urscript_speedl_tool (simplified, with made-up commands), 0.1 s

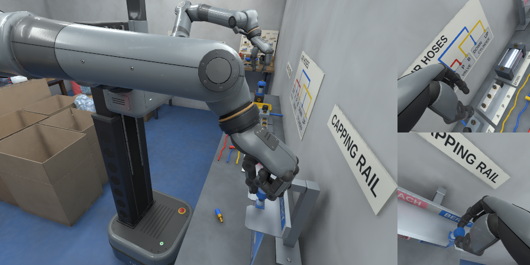R 127 278 264, -1 100 -1, 85 0 -52, 6, tips 17 30 123, 25 61 125, 6 45 64, -14 43 56. L 279 217 938, -1 100 0, -75 -1 67, 13, tips 17 -26 124, 25 -67 125, 6 -44 75, -13 -40 67. Base. Camera 1358, 2 51 86, 100 -3 0

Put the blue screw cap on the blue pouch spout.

right: speedl(in_tool([0.004, 0.006, 0.023, 0.00, 0.00, 0.00]), a=5)
right: rq_move(255)
right: set_thumb([0.000, 0.000, 0.000])
right: set_index([0.000, 0.000, 0.000])
right: set_middle([0.000, 0.000, 0.000])
right: set_ring([0.000, 0.000, 0.000])
left: speedl(in_tool([0.000, 0.000, 0.000, 0.00, 0.00, 0.00]), a=5)
left: rq_move(220)
left: set_thumb([0.000, 0.000, 0.000])
left: set_index([0.000, 0.000, 0.000])
left: set_middle([0.000, 0.000, 0.000])
left: set_ring([0.000, 0.000, 0.000])
set_base([0.000, 0.000, 0.00])
